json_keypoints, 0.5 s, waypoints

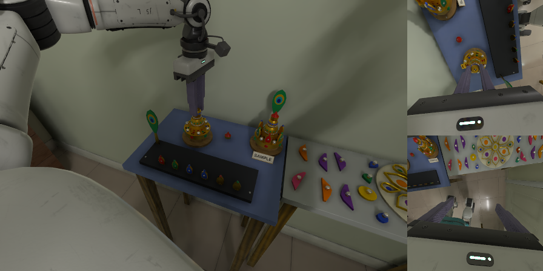R 404 -174 362, 0 0 -100, 0 -100 0, 128. L 498 367 107, 0 -1 -100, -99 -13 0, 26. Base. Head 38 43. Camera 135 52 437, 58 46 -68, 62 -78 0
{"right": {"points": [404.3, -174.5, 482.0, 404.3, -100.4, 362.0, 404.3, -248.4, 362.0]}, "left": {"points": [497.9, 367.5, 227.3, 474.9, 363.8, 107.4, 520.4, 369.8, 107.3]}, "base": [0.0, 0.0, 0.000], "head": [0.671, 0.746]}

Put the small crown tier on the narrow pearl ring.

{"right": {"points": [404.3, -174.6, 482.0, 404.3, -100.6, 362.0, 404.3, -248.6, 362.0]}, "left": {"points": [497.7, 367.6, 217.6, 469.8, 363.2, 97.7, 525.2, 370.5, 97.5]}, "base": [-0.1, 0.0, 0.000]}
